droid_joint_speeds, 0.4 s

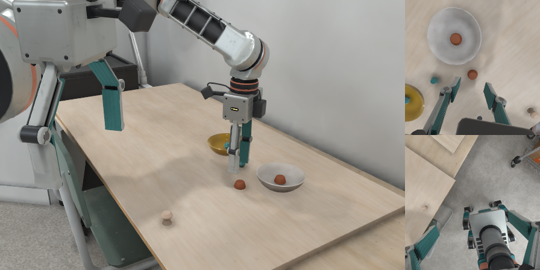R joints 138 0 -88 93 -92 110 -122, 412 78 316, 0 0 -100, 0 -100 0, 144. L joints -23 121 16 98 135 -75 23, 544 533 92, -2 0 -100, -26 -97 1, 55. Torso joints 173. Camera 638 -290 521, -20 89 -40, 97 22 1

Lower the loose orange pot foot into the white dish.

[0.00, 0.00, 0.00, 0.00, 0.00, 0.00, 0.00, 0.00, -0.01, 0.00, 0.00, 0.00, -0.02, 0.02, 0.00, 0.62, 0.000]
